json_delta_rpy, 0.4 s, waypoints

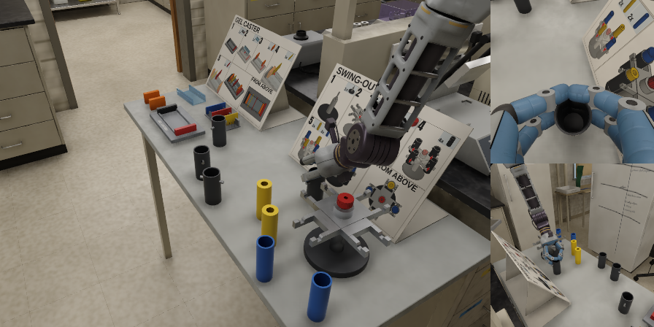R 755 -205 101, 36 -61 -70, -86 -50 0, 0, tips 18 -9 140, 18 3 137, -18 27 146, -18 -26 146. Base. Camera 792 602 680, 14 -80 -58, -99 -17 0

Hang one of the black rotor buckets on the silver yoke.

{"arm": {"position": {"x": -0.1, "y": 0.9, "z": 30.3}, "rotation": {"roll": 0.0, "pitch": 0.5, "yaw": 0.0}, "grip": 0.24, "thumb": {"thumb_x": 0.0, "thumb_y": -15.0, "thumb_z": 7.0}, "index": {"index_x": 0.0, "index_y": 20.0, "index_z": 10.0}, "middle": {"middle_x": 0.0, "middle_y": -4.9, "middle_z": 1.0}, "ring": {"ring_x": 0.0, "ring_y": 3.9, "ring_z": 1.0}}, "base": {"forward": 0.1, "left": -0.1, "turn_left": 0.0}}
